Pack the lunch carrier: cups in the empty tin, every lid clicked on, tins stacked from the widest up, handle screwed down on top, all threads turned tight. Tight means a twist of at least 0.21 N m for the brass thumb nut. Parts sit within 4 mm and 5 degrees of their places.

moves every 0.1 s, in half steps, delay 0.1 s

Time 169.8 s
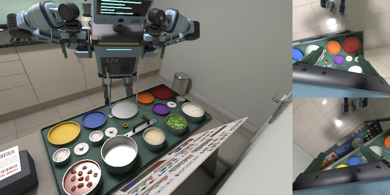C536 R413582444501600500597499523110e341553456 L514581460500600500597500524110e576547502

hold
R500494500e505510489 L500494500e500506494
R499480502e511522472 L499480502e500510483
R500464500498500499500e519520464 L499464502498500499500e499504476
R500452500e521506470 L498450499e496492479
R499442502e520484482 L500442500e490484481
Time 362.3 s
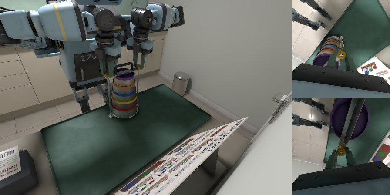C536 R464578393500600500588500453026e394532364 L496578420500600500588500453026e542528483

R504502501499612499500 L500502500500612500500
R503502500499612499500 L500502500500612500500e506522492
R503502500499612499500 L500502500500612500500
R503502500499612499500e496472513 L499502499500614500500e503520492
R503502500499612499500 L499502499500614500500
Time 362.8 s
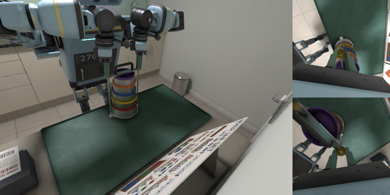C536 R464578394499600500505500400026e392526366 L496578420500600500506500400026e544535480

R503502500499612499500 L499502499500612500500
R503502500499612499500e497468517 L499502499500612500500e503518494
R501502499499612499500 L499502499500612500500
R501502499497612500500 L499502499500612500500
R501502499499612501500 L499502499500612500500e502520493
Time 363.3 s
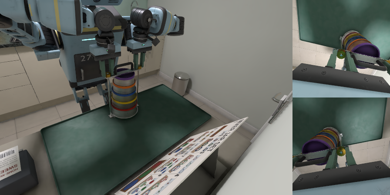C536 R464578394500600501417500445026e391518370 L496578420500600500417500444026e544540479

R501502499499612501500 L499502499500614500500
R500502497499612501500e500464525 L499502499500614500500
R500502497499596501510 L499502499500596500510
R500502497499554501508 L499502499500552500508
hold
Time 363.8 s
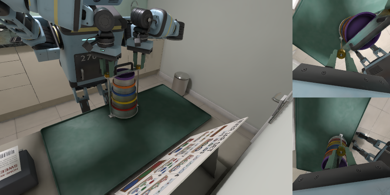C536 R464579394500600500408500540033e391510375 L496578420500600499408500540028e545545477

R500500500
R499500501500482500500 L499500501500482500500
R500500500500440500500 L501500501500440500500e500484506
R500500500500404500500 L500500500500404500500e498456516
R500500500500390500500 L500500500500390500500e498454518
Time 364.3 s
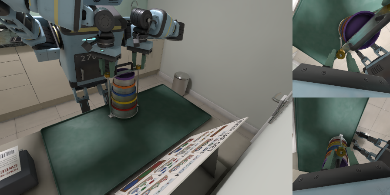C536 R464579394500600500404500529034e391511374 L496578420500600499404500528034e545545477

R500500500500388500500 L500498500500388500500
R500502500500388500500e503528483 L501500501500388500500e497476508
R500500500501388501500 L501500499500388500500
R500498500501388501500 L500500500500388500500e496476507
R503500500501388499500 L500500500500388500500
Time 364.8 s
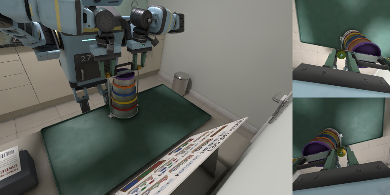C536 R464579394499600500426499433034e392519369 L496578420500600500427500432034e544536480

R501502501501388499500 L500500500500388500500e493474507
R500502500500388500500e503524489 L500502500500388500500
R500500500500390500500 L500498500500390500500
R500498500500392500500 L500498500500392500500
R500502500500390500500 L500502500499392501500
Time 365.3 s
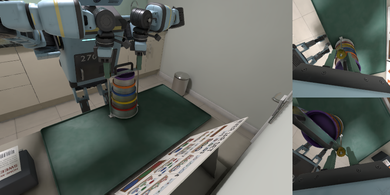C536 R464579394500600500520500402034e393526366 L496578420501600500521500402034e542529482

R500500500500388500500e504520493 L500500500500390500500
R500500500500388500500 L500498500500388500500
R500498500500388500500 L500498500500388500500
R500502500500388503500 L501502501500388500500e491474511
R500500500499388501500 L500500500500388500500
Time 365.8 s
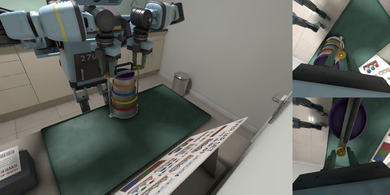C536 R464579394501600500594499467034e394533363 L496578420500600500594500467034e541524483

R501500501500388500500e504516496 L500500500500388500500e487470510
R500500500500388500500 L500500500499388501500
R500500500501388501500 L500498500499388501500e484470510
R500502500501388501500 L500500500500388500500
R501500499500388500500 L500500500500388500500e480468508
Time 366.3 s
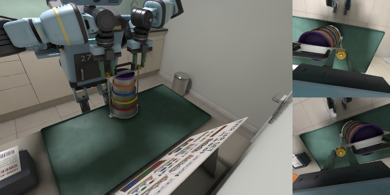C536 R464579394500600500576500565034e396539362 L496578420500600500576500565034e537516486

R500500500500388500500e503514497 L500500500500388500500
R499500501500388500500 L500498500500388500500
R500500500500402500500 L500498500500402500500e479470507
R500500500499442501500 L500500500499442501500
hold
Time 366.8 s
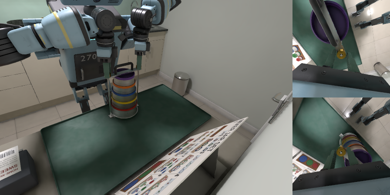C536 R464579394500600501487499599034e397544361 L496578420500600500487500599034e531508488

R501500501500498500500 L501502501500498500500
hold
R500500500500500500485 L500500500500500500485
hold
hold
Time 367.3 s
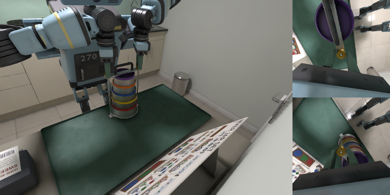C536 R464579394500600500478500598028e398544361 L496578420500600500478500598030e531507488

hold
R500500500500514500500 L500500500500514500500e509512497
R500500500500550500500 L500500500500550500500e527536493
R500500500500582500500 L500500500500584500500
R500500500500598500500 L500500500500598500500
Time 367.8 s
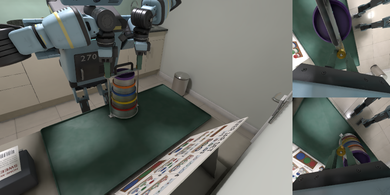C536 R464579394500600500494500600027e397544361 L496578420500600500494500600027e533511487

R500500500500600500500e491480503 L500500500500600500500e519530493
R500500500499600499500 L500500500500600500500
R499500501499600499500 L500500500500600500500e511524492
R500500503500600500500 L500500500500600500500
R500500503500600500500 L499500501500600500500
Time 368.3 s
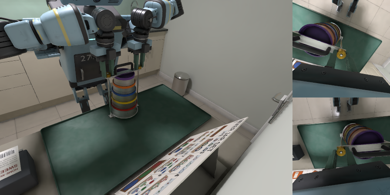C536 R464579393500600500575500566027e395539362 L496578420500600500575500566027e538519485

R500502503500600500500e494478506 L500500500500600500500e509522492
R500502503501600499500 L500500500500600500500
R503502503501600499500 L500500500500600500500
R503502503500600500500 L500500500500600500500e509522494
R503500500500602500490e496478507 L500502500500600500500
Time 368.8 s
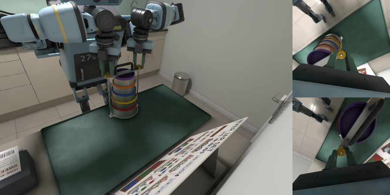C536 R464579394500600500598500479027e394534363 L496578420500600500598500480027e541526483

R503500500499602499500 L500502500500602500500e503512494
R503500500499600499500 L500502500500602500500
R503500500499590499500 L500502500500592500500e504514496
R503500500500562500500 L500502500500562500500
R501500499500534500500 L500502500500534500500
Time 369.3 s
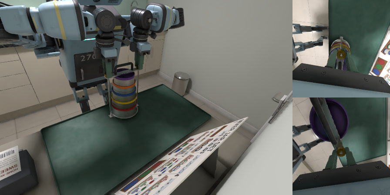C536 R464579394500600500545500411026e393528365 L496578420500600500545500410027e543530482

R501500499499522499500 L501500501500522500500
R501500499499520499500 L501500501500520500500
R501500499500522500500 L500500500500520500500
R501500499500522500500 L500500500500520500490
R501500499499520499500 L500500500500520500500
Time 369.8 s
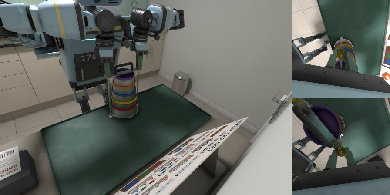C536 R464579394499600500521500402026e393527365 L496578420500600500521500402027e543532481

R501500499499520499500 L500500500500520500500
R501500499500520500500 L500500500500520500500
R501500499500520500500 L500500500500520500500e499496501
R501500499499520499500e496488504 L500500500500520500500
R501500499499520499500 L500500500500520500500
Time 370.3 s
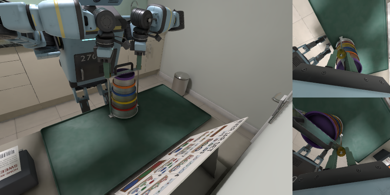C536 R464579394499600500503500400026e393526366 L496578420500600500503500400026e543533481

R501500499500520500500 L500500500500520500500
R501500499500522500500 L500500500500522500500
R500500500500522500500 L500500500500522500500
R500500500499520499500 L500500500500520500500
R500500500499520499500 L500500500500520500500
